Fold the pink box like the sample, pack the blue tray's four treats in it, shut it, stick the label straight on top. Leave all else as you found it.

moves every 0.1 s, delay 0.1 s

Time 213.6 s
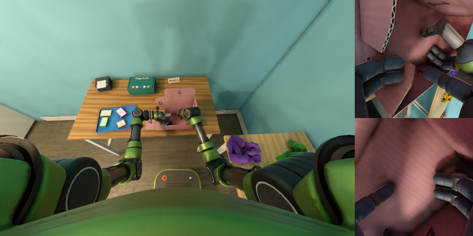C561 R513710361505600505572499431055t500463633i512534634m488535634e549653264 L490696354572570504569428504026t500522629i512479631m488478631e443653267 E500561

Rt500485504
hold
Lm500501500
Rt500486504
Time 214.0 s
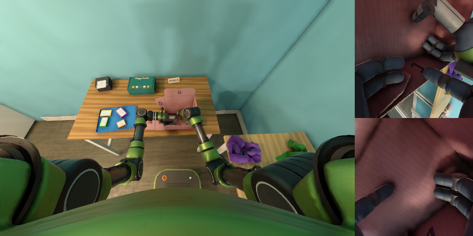C561 R513709361505600505572500431055t500462633i512534634m488535634e549653264 L494696351572570500570428499025t500522629i512479631m488479631e444653267 E500561

hold
Rt500487504m500501501 L498501502500499500500
L489501511500495500500
L478501519500490500500
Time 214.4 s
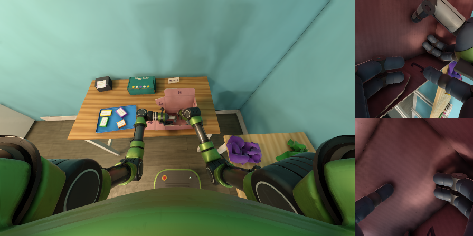C561 R513709361505600505572500431055t500463633i512534634m488535634e549653264 L493696352572570501570428500025t500522629i512479631m488480631e443653267 E500561

Rt500488504 L467501521500486500500
L460501517500483500500m500499500
Rm500500501 L456501506500483500500
Rt500488504 L455500496500485501500t500503500i500497500m500496500
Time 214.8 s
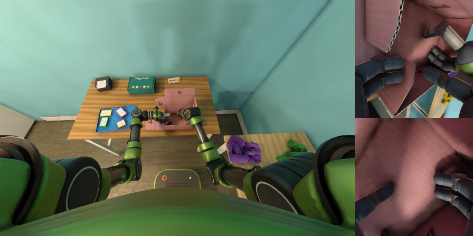C561 R513709361505600505572500431055t500463633i512534634m488536634e549653264 L482696357571569512568428512025t500522629i512479631m488479631e442654265 E500561

Rt500489504m500499501 L456499492499492504500
L457498493498499508500t500504500i500496500m500496500
Rt500489503 L457498497497505512500t500504500i500496500m500496500
Rt500490503m500499501 L456499501497508516500t500504500i500496500m500496500
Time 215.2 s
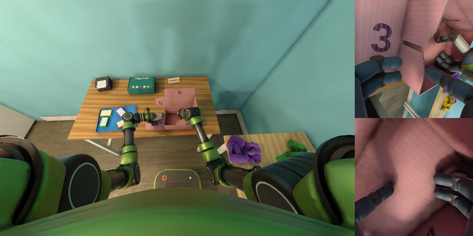C561 R513709362505600505572500431055t500463633i512534634m488536634e549653265 L468695355565574515572433516033t500526629i512475631m488475631e440654262 E500561

L456501505496509519500
Rm500498501 L458504509496509521500t500502500i500498499m500498500
Rt500491503 L460506512496509523500
L461507514497508523500t500502500i500498500m500498500
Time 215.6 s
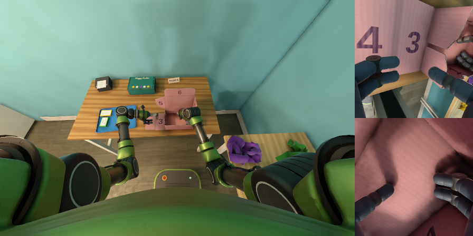C561 R513709361505600505572500431055t500463633i512534634m488536634e549653264 L455696357549587507586450510039t500529629i512472630m488472631e437652269 E500561

Rm500498500 L462508515497508524500
Rm500497500 L465508514498507522500
Rt500492503 L475506511498505517500
R501513498 L485503506
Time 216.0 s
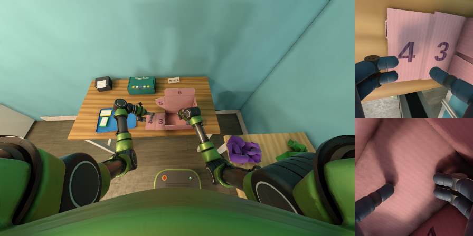C561 R513709361505600505572500431054t500464633i512534634m488535634e549653264 L443699361528596502596472504042t500530629i512471631m488471631e435650277 E500561

L494501503
hold
hold
Rt500492503
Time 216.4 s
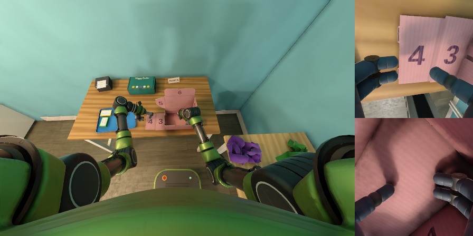C561 R513709361505600505572500431053t500464633i512534634m488535634e549653264 L441699361524597501597476503042t500530629i512471631m488471631e435650278 E500561

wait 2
L499516499500501502500
Rt500492503 L498530498500501503500
L499535498500501503500
L500529499
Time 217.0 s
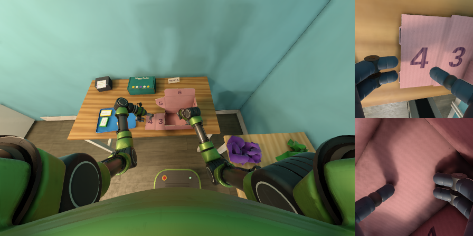C561 R513710361505600505572500431053t500464633i512534634m488535634e549653264 L441706361522598500598478503042t500530629i512471631m488471631e435650278 E500561

L501518500
Rt500493503
L503503501
L507501501
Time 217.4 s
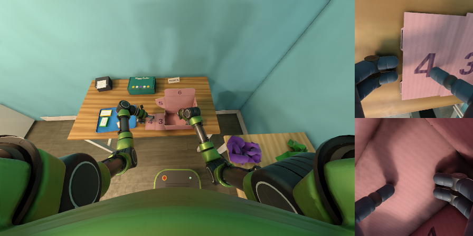C561 R513710361505600505572500431053t500464633i512534634m488535634e549653265 L441710361521598501598479502042t500530629i512471631m488471631e436650278 E500561

L510501501
L510501501
Rm500497500 L508501501
L505500500500500499500
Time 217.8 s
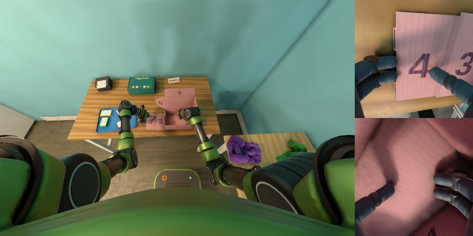C561 R513710362505600505572500431053t500464633i512534634m488534634e549653265 L444710361521598501598479502044t500530629i512469631m488469631e436650278 E500561

L503493500500500495500m500502500
L502486500500500490500i500503499
Rm500499501 L502479500500500485500
L503476500500500483500m500504499
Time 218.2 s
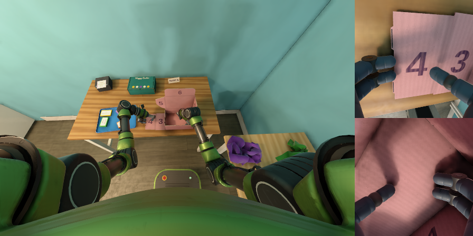C561 R513710361505600505572500431052t500465632i512534634m488533633e549653264 L444706361529596501596471503045t500530629i512468631m488468631e436650278 E500561

L506475501500500482500i500505498m500505498
Rm500500501 L508476501500500482500i500506498m500506498
L511477500501500482500
L513478500501500482500i500506499m500506499
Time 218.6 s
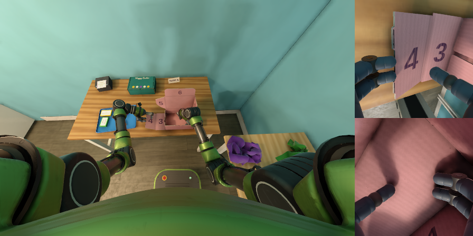C561 R514710362505600505572500431052t500465632i512534634m488533634e550653265 L446698361546589501589454503044t500530629i512469630m488469630e434649279 E500561

L515483501501500484500i500506499m500506500
Rm500501501 L517489501500501486500i500505500
Rt500492504 L519501501500501490500
L520513501m500501502
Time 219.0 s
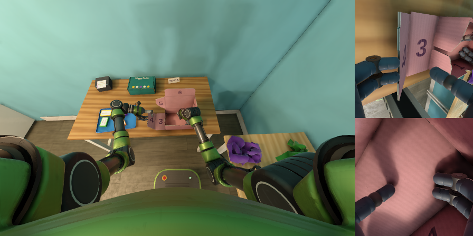C561 R513710362505600505572500431052t500465632i512534634m488533634e549653265 L450693361559581502581441502038t500530629i512475628m488476628e433649280 E500561

L520524501500500499500i500499503
Rm500502501 L521530500500500502500i500495505m500494506
L521521500501500502500i500491507m500491507
L522504500503500499500i500489507m500488507
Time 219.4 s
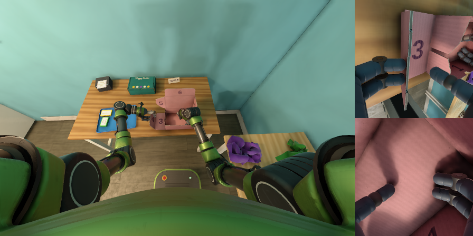C561 R513709362505600505572500431052t500465633i512534634m488533634e549653265 L456700361558581502581442502038t500530629i512475630m488475630e434649279 E500561

L518481501506500497500i500493503m500493502
Rm500502501 L519474499506500496500i500495502
Rt500491503 L525473499508500496500
L531473499511500496500
